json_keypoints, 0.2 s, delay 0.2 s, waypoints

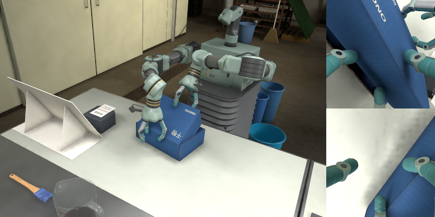R 647 -37 81, 10 -1 -99, -99 6 -10, 71, tips 0 -44 146, 38 21 146, -38 21 147. L 458 -13 165, 57 -3 -82, 82 -4 57, 71, tips 0 44 147, 38 -22 146, -36 -23 146. Base. Camera 1439 615 803, -70 -52 -49, -61 79 4
{"right": {"points": [634.9, -36.2, 200.6, 692.4, -39.6, 86.0, 602.1, -34.3, 76.6], "thumb": [0.0, -43.6, 146.3], "index": [38.2, 20.6, 146.4], "middle": [-37.9, 21.1, 146.7]}, "left": {"points": [390.3, -9.8, 263.3, 495.9, -14.9, 190.4, 420.8, -11.7, 138.6], "thumb": [0.0, 44.4, 146.6], "index": [37.5, -22.0, 146.0], "middle": [-36.5, -23.0, 146.1]}, "base": [0.0, 0.0, 0.000]}

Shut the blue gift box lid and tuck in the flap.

{"right": {"points": [635.2, -37.0, 199.5, 693.3, -39.9, 84.9, 601.8, -34.3, 75.4], "thumb": [0.0, -44.4, 147.0], "index": [38.2, 24.5, 146.4], "middle": [-37.4, 22.4, 146.7]}, "left": {"points": [389.0, -10.3, 241.4, 494.7, -15.7, 168.8, 420.0, -12.4, 116.9], "thumb": [0.0, 44.3, 146.1], "index": [37.7, -21.9, 146.4], "middle": [-37.2, -22.0, 147.0]}, "base": [-0.1, -0.5, 0.000]}
